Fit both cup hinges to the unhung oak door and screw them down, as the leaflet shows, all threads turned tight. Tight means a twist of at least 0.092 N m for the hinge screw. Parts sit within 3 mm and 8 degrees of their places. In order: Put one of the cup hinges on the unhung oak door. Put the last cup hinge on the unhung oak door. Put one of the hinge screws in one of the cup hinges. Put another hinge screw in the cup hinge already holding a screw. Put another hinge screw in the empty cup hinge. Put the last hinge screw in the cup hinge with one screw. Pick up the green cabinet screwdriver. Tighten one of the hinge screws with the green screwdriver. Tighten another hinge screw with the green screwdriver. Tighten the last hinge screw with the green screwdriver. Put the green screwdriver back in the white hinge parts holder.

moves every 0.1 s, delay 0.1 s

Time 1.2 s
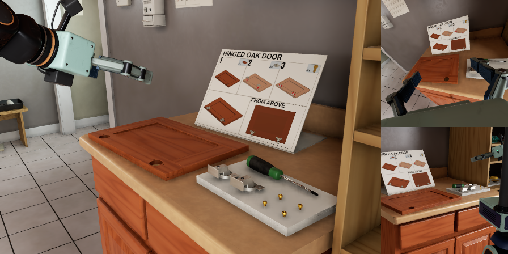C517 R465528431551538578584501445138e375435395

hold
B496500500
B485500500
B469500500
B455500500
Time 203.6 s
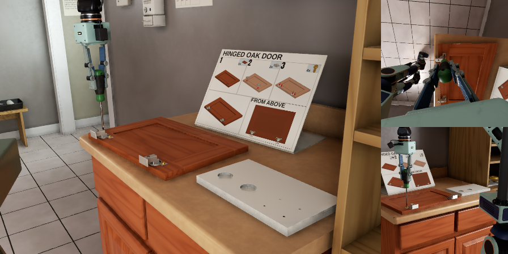C517 R422547531500600500566500575031e400456449

hold
hold
R499498500
R499493500500496501500
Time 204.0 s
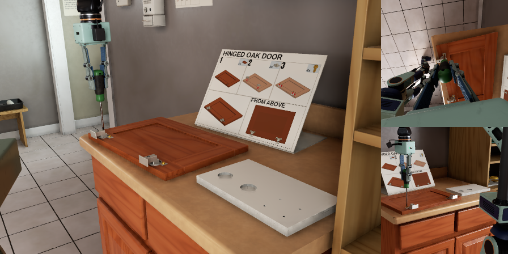C517 R422547531501600500574499568031e400456449

R499493500500476501500
R500496500499455501500
R500500500499445501500e507500499
R500500500499444502500
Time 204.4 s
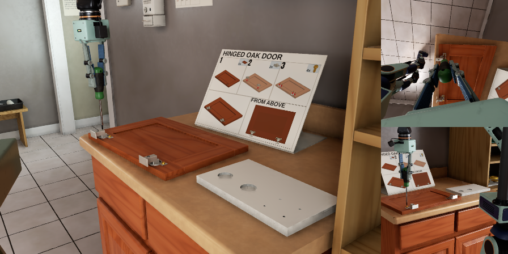C517 R422545531500600500546500589031e401455448

R500500499499444501500
R501500499499442501500
R500500500500442502500
R500500500500443502500
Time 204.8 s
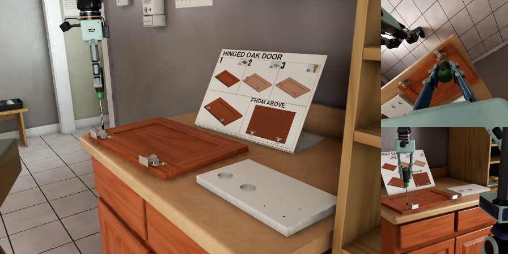C517 R422545531500600500464501593031e405455447

R500500499499443501500
R500500499499443501500
R500500500499443501500
R500500500500443501500
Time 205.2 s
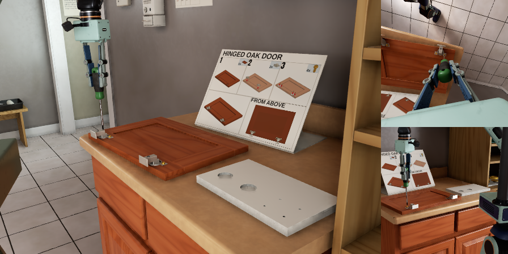C517 R422545531500600500406500534031e410455446

R500500500500442501500
R500499500499443501500
R500499500499443501500
R500500500499443501500
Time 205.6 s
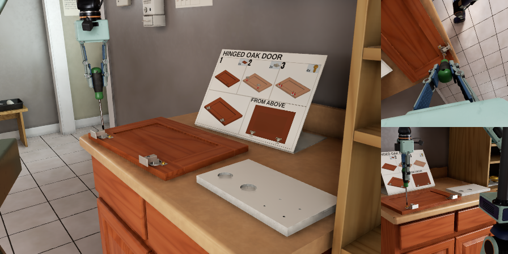C517 R422545531500600500413500451031e415456445

R500500499499442501500
R500500500499443502500
R500500500499443502500
R500500500500443501500
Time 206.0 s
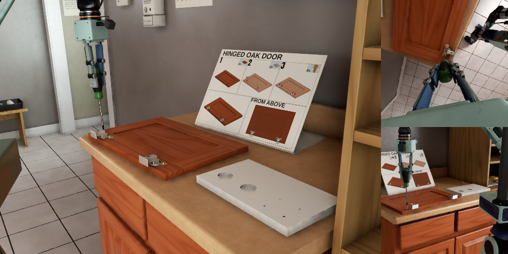C517 R422545531500600499479499402031e421457445

R500500499500443501500
R500500500500446501500
R500500500500466501500
R500500500
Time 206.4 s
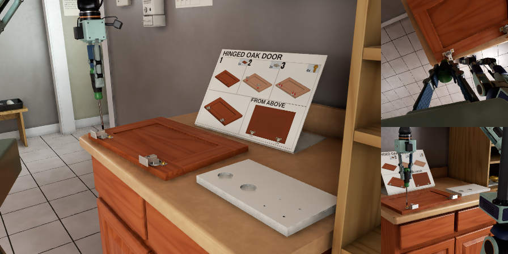C517 R422545530500600500559500419031e426459444

R500500500500498500500
hold
hold
hold
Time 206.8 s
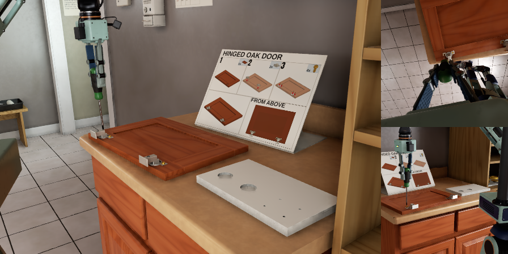C517 R422545530500600500568500426031e427459444

R500505499
R500509499500504500500
R500507500500524500500
R499503500500545499500
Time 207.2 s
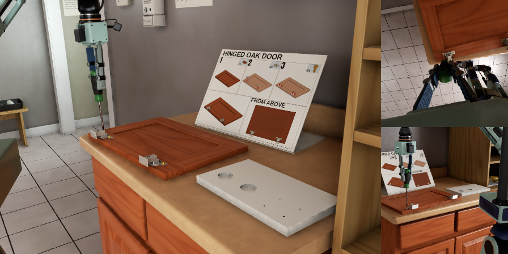C517 R422547530500600500562500422031e427459444

R498503500500555499500
R498503500500558499500
R498503500500557499500
R498503500500558499500
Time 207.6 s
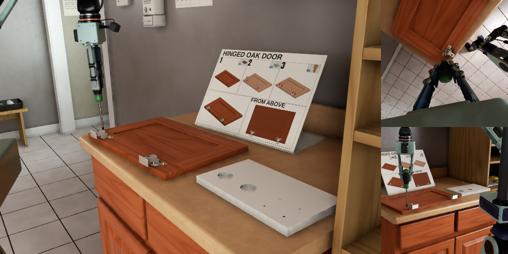C517 R422547530500600500487500401031e422458445

R498503500500558499500
R499503500500558499500
R499503501500557500500
R499503501500557500500
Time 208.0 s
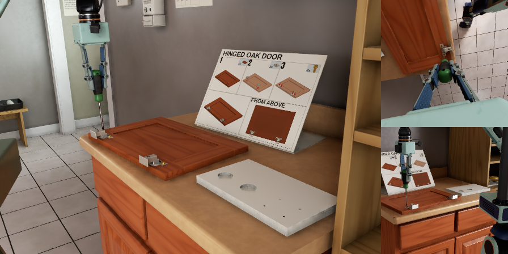C517 R422547531500600500416501445031e416456445

R499503501500558499500
R499503500500559499500
R499503500500558499500
R499503500501558500500
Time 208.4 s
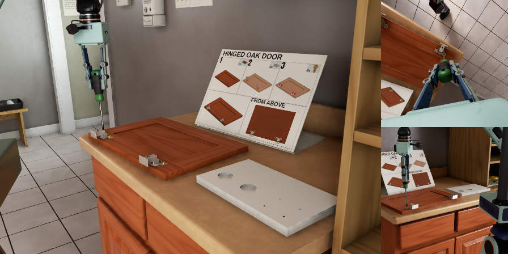C517 R422547531501600500404501528031e411456447

R499503501500558500500
R499503501500557500500e486501505
R500503501500558499500
R500503500501557499500
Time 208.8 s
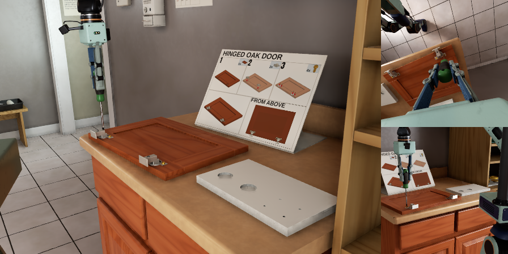C517 R422547531500600500458500591031e406456448

R500503500501557499500
R500503500501559499500
R500503500500559499500
R500503499500554499500
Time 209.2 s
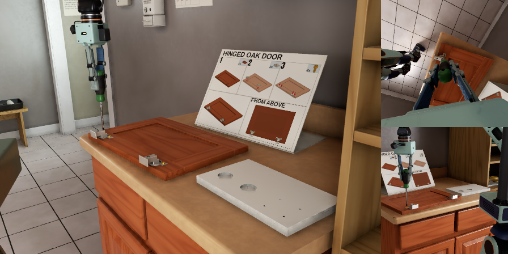C517 R422547531500600500541500591031e401456449

R499503499500533499500
R499503500500513500500
hold
hold
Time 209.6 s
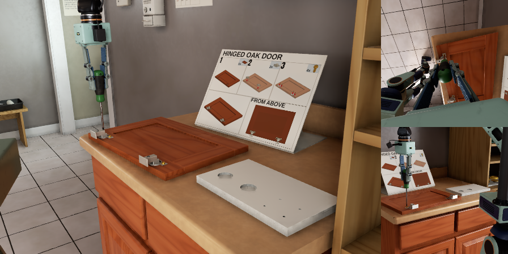C517 R423547531500600500574500568031e399456450

R499497500
R499493500500496500500
R499493500500477500500
R500496499499455501500
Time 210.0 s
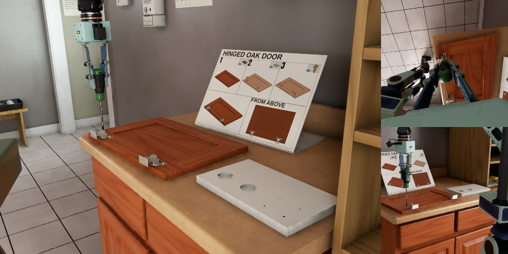C517 R422546531500600500569500572031e399456449

R500499499499444501500
R500500500499444502500
R500500500500443502500
R500500500500443501500
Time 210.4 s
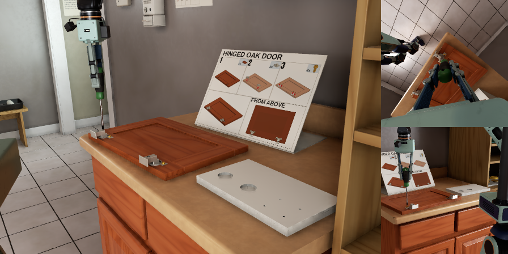C517 R422545531500600499495501600031e403455448

R500500499499444501500
R500500499499444501500
R500500500499442501500
R500500500499442501500
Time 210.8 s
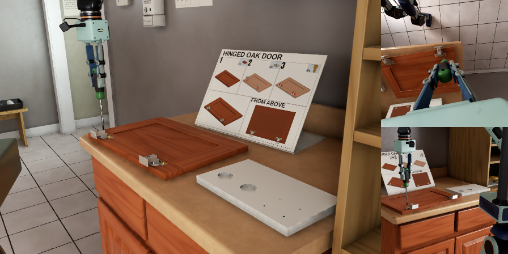C517 R422545531500600500421500562031e408455447

R500500500499444502500
R500500500499443502500
R500499499500442501500
R500499499500443501500
